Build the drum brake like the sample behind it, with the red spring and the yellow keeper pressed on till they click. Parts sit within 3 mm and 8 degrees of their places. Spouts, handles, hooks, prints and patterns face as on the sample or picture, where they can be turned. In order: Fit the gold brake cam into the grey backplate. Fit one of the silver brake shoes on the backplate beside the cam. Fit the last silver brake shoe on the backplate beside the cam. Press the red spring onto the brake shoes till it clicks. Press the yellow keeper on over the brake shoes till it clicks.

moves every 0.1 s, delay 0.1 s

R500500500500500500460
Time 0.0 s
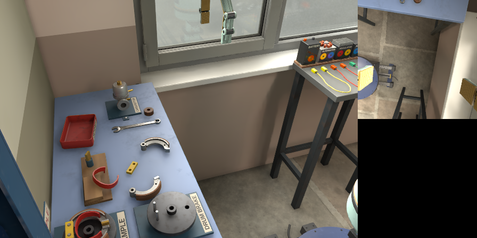C539 R529609509500600500470500595176e595448447

R494502494500498500460
R485504485500496500460
R475507476500493500500
R469509469500491500500
R464510464500489500500
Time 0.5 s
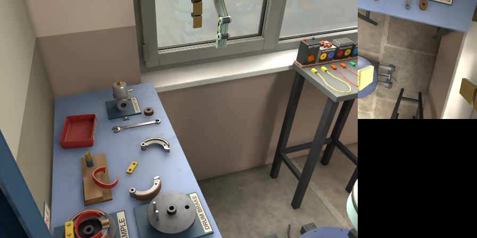C539 R520611500501600500461500592163e588449443

R462511463500489501460
R462510463499489501460
R463510463499489501460
R462511463499488501460
R462511462499488502460
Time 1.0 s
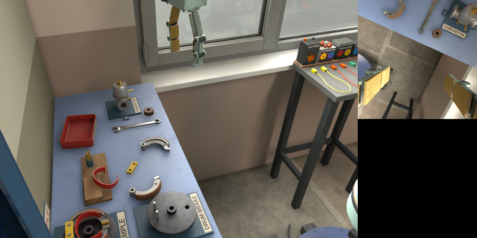C539 R499617480502600501442500581106e574454435

R462510463499489502460
R462510463499489502460
R462511462498489501460
R462511462498489501471
R462511463499489502500
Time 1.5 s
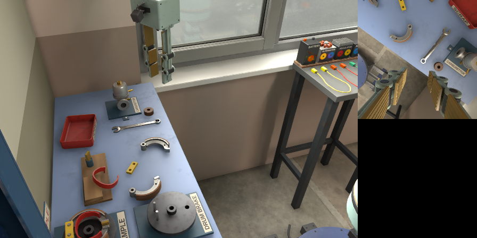C539 R479623459502600501426501567034e560461425

R462510463499489502500
R462510463499488502500
R462511463499488502500
R462511463499489502500
R462511463499489501500
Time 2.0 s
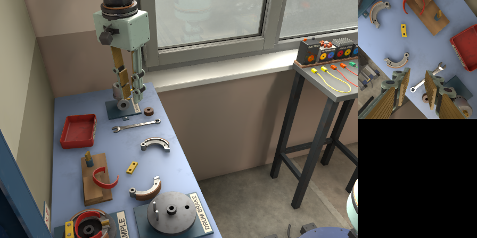C539 R458628439501600501413501550034e547470415

R462511463499489501500
R462511463499489502500
R462511464499489502500
R461512464499488502500
R466516468499490502500
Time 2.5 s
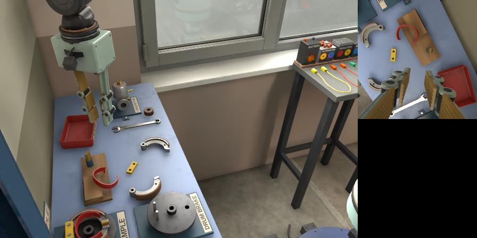C539 R438634419502600501405502530034e533483404

R474521475499493502500
R484526485499495502500
R494528494
R499522500
R500515502
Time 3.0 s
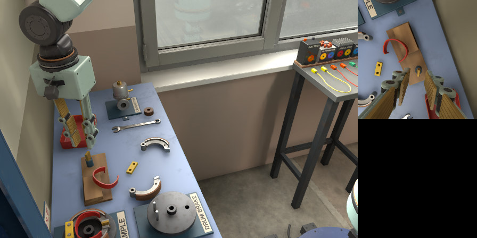C539 R430648412501600500403501523034e525494401

R500507501
hold
hold
R501500501
hold
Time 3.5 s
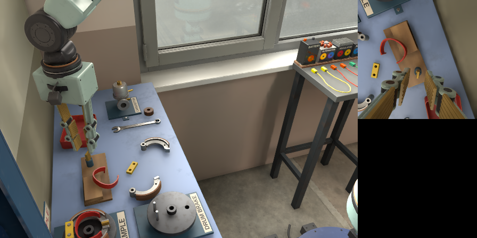C539 R430649412500600500403500523034e524494401

hold
R498508500
R497516500
R498522499
R500520499
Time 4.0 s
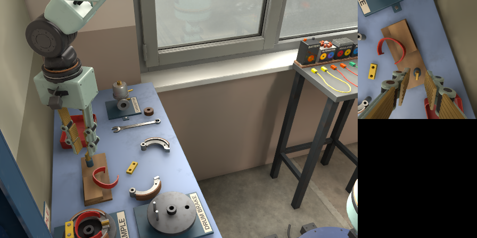C539 R430655412501600500403501523034e522498401

R500515500
R500511500
R500506500
hold
hold
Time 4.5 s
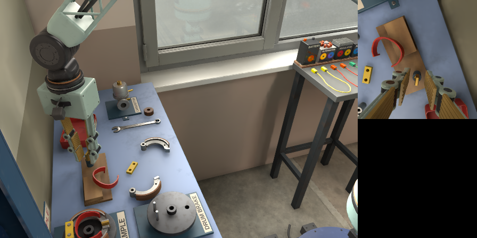C539 R429660412500600500403500523034e520501401

R500500500500500500466
hold
hold
hold
hold
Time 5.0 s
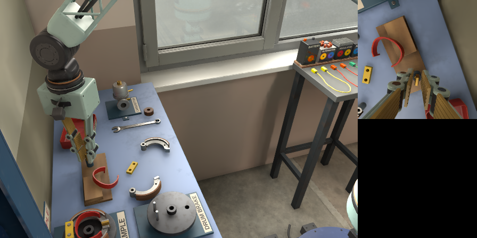C539 R429660412500600500403500523006e520501401

hold
hold
hold
hold
hold
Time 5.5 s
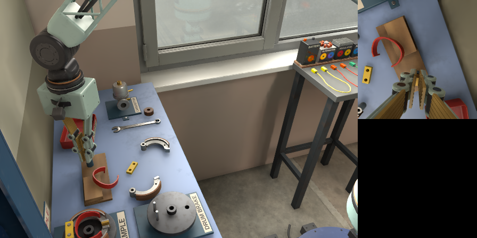C539 R429660412500600500403500523005e520501401

R500490500
R500480500
R500472500
R501471499
R508465495500503500500
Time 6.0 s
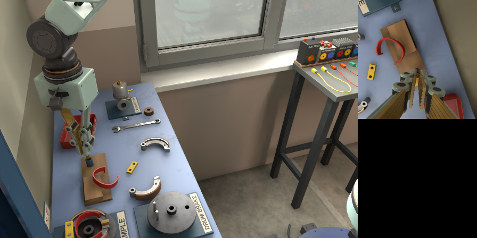C539 R430648411500600500403500523005e524495401

R516462490500507500500
R529472483500512499500
R539488476500516498500
R544497473500518498500
R545498473500518498500
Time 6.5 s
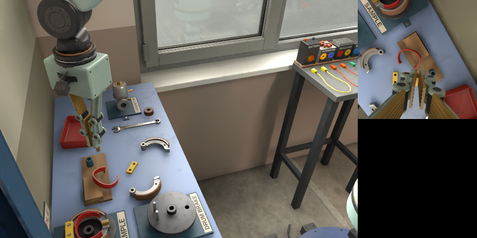C539 R448638400498600501413498548005e537477395

R544500473499518498500
R544501473499518498500
R544500473499518498500
R544500472499518498500
R544501473499519498500
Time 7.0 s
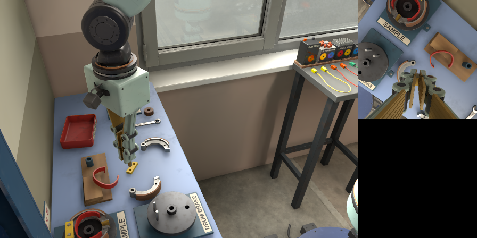C539 R469638387498600501431498573005e549464386

R545501473499519498500
R544500473499518498500
R544500473499518497500
R542501474499517498500
R538504477499516498500
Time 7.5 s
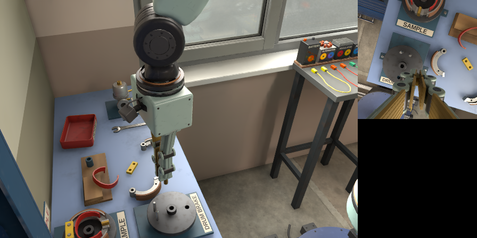C539 R495638371498600501463498593005e560455377

R528511483499512498500
R516520490499507498500
R506524496
R501522499
R500515500
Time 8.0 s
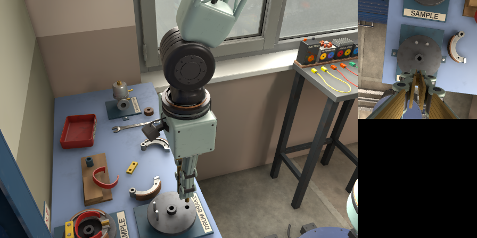C539 R501648367500600500471500596005e556459374

R500510500
hold
hold
hold
R500500500
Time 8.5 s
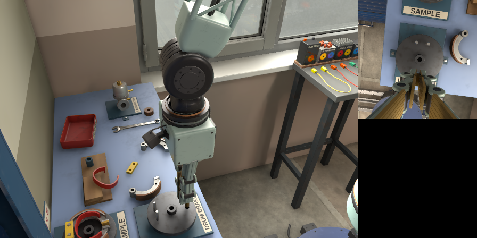C539 R501650367500600500471500596005e555460373

hold
R500502501
R500505501
R500506501
R500506500
R500505500
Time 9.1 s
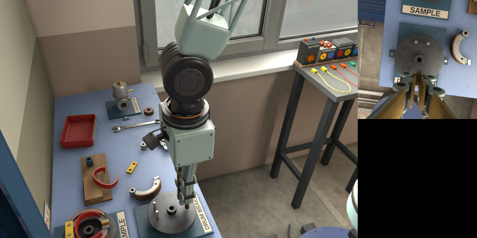C539 R501652368500600500471500596005e553462373

R500506500
R500506500
R500506500
R500505500
R500505500
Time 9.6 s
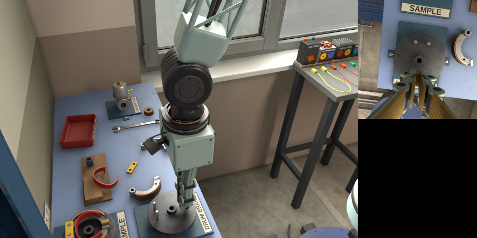C539 R501655368500600500471500596005e550464373

R500505500
R500506500
R500505500
hold
hold
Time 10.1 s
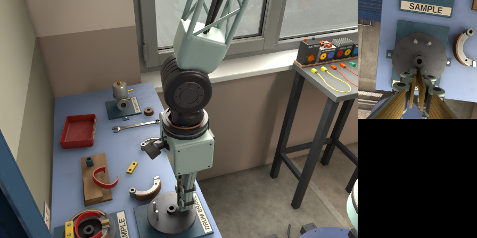C539 R501658368500600500471500596005e549465373

R500501500500500500520
hold
hold
hold
hold
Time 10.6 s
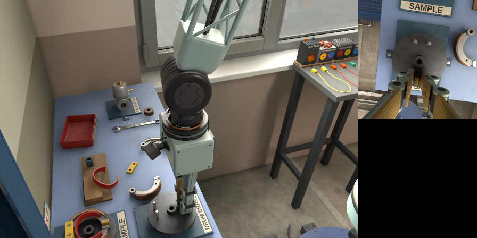C539 R501658368500600500471500596026e549465373

hold
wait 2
R500487500
R500473502
R497465511499495500500
R491468523499488500540
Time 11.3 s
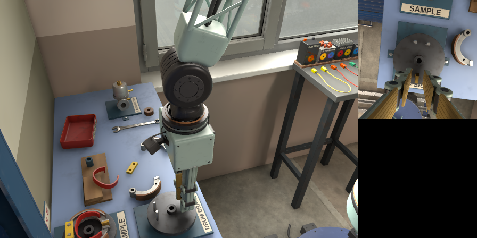C539 R501650368499600500470500596026e555459375

R487481537500482499540
R484494546500477499540
R482503550501475499540
R482502551501475500540
R483501550501475501540
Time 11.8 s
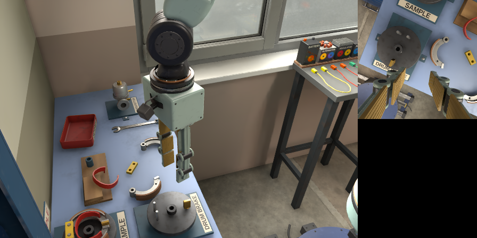C539 R493644393501600499433502574076e555459391

R482502551501475501537
R482501551502476501500
R483502550502476501500
R483503550502475501500
R483504549502476501500
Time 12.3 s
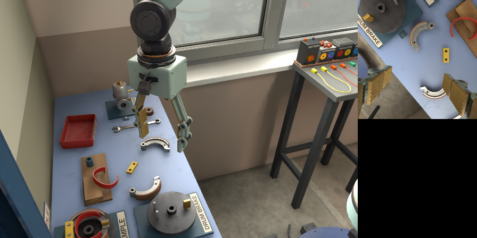C539 R484644417501600498408502540113e551465407

R486513540502481501500
R490522529501487501500
R495528515502493501500
R498527505
R500521498
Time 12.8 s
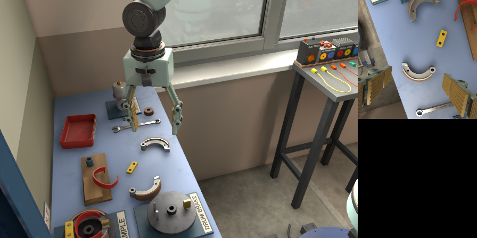C539 R479655433501600499401501514113e543474417

R500513499
hold
hold
hold
R500508499
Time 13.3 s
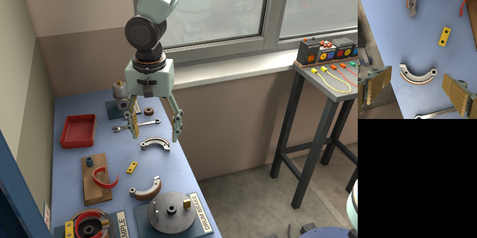C539 R479658433500600500401500515113e542475416

R499516499
R499520499
R500517500500500501500
R500514500
R500511500
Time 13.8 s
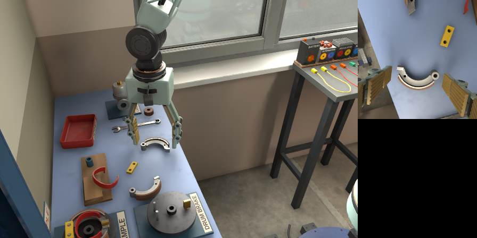C539 R479667432500600500401500515113e537481417

R500505500
hold
R500500500
R500500500500500500471
hold
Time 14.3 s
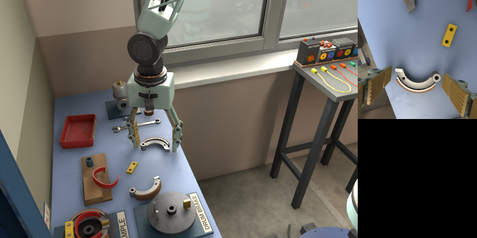C539 R479669432500600500401500515112e536482417

hold
hold
hold
hold
hold
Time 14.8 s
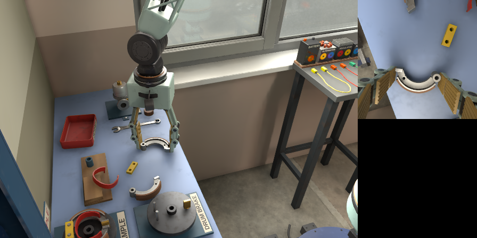C539 R479668432500600500401500515094e536482417

hold
hold
hold
R500490500
R500477500
R501463500
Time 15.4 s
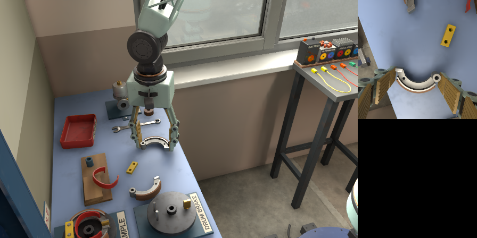C539 R479662432499600500401499515094e539479417

R501457497
R503457486500497499500
R505464473500494499500
R508479460500492499500
R510490453500491499500
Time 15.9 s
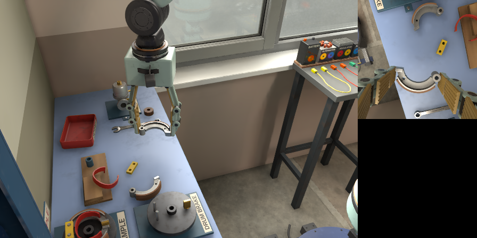C539 R481645422499600500400499508094e550465408

R510498450499490499500
R510499450499489499500
R510500450498490500500
R510500450498490500500
R511500450498490499500
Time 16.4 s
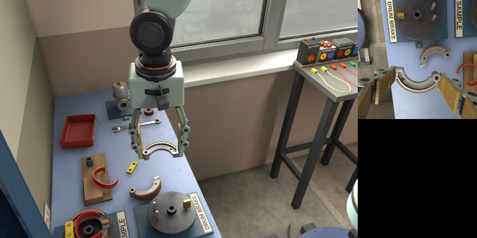C539 R487644395499600501401499488094e553461391

R510500451499490499500
R510500453499490499500
R509501457498491500500
R506505470498494500500
R504508483498497500500
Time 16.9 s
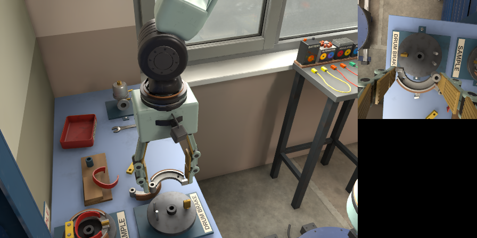C539 R491645371499600501404499472094e554460376

R501509493
R500507498
R500504501
hold
hold
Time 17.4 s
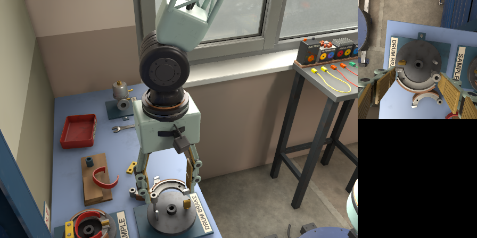C539 R492648370499600499404499472094e552462376

hold
hold
R499502499500499499500
R499505499501499499500
R499506500
R499505500
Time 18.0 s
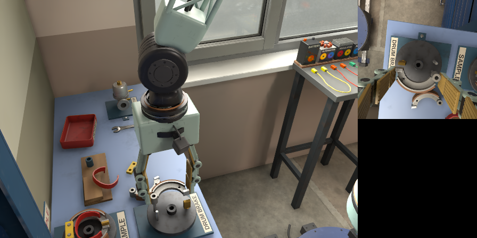C539 R491650370501600500404501471094e550464375

R500505500
R500506500
R500505500
R500505500
R500505500
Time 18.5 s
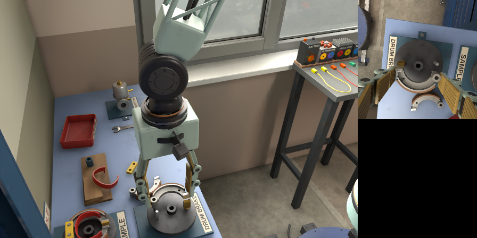C539 R491653370500600500404500471094e548465375

R500505500
R500505500
R500505500500501500500
R500505500
R500506500
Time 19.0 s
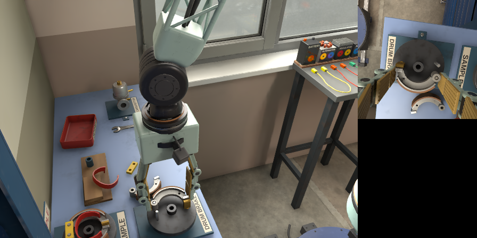C539 R491656370500600500404500472094e546467375

R500506500
R500505500
hold
hold
R500500500500500500514
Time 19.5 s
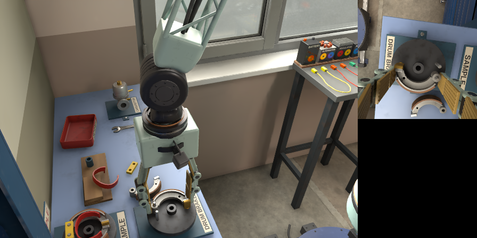C539 R491658370500600500404500472094e545468375

hold
hold
hold
hold
hold
R500487500
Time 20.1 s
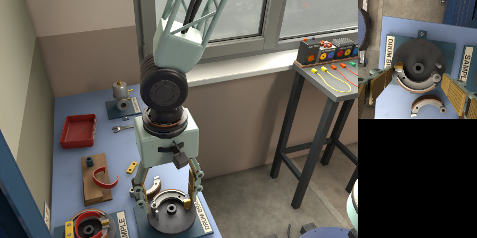C539 R491658370500600500404500472108e545468375

R499473502
R492466510500496500500
R481470521500491499505
R472484532500486499500
R467498538500483499500
